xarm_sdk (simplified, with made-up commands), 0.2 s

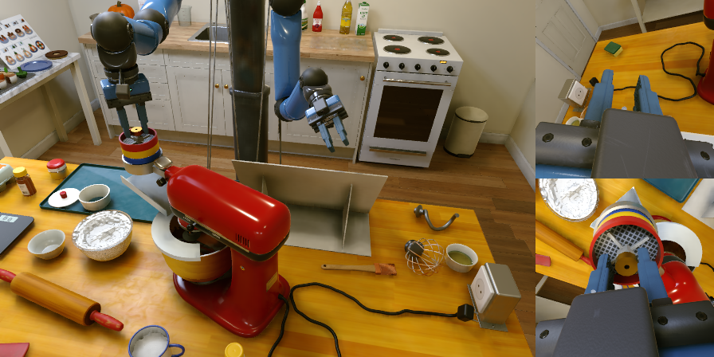R 704 38 401, -1 0 -100, -73 68 0, 31. L 533 493 361, 80 49 -34, 26 -80 -54, 27. Base. Camera 1335 587 837, -76 -26 -60, -33 94 1
right.set_servo_cartesian([703.6, 37.8, 401.3, 179.8, -0.2, -132.7])
right.set_gripper_position(278)
left.set_servo_cartesian([533.3, 493.1, 360.5, -122.5, -50.4, -32.3])
left.set_gripper_position(247)
base.move(0.0, 0.0, 0.0)

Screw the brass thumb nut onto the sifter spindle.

right.set_servo_cartesian([702.9, 38.6, 400.9, 180.0, -0.1, -120.5])
left.set_servo_cartesian([533.1, 493.4, 360.4, -122.7, -50.4, -32.2])
base.move(0.0, 0.2, 0.0)
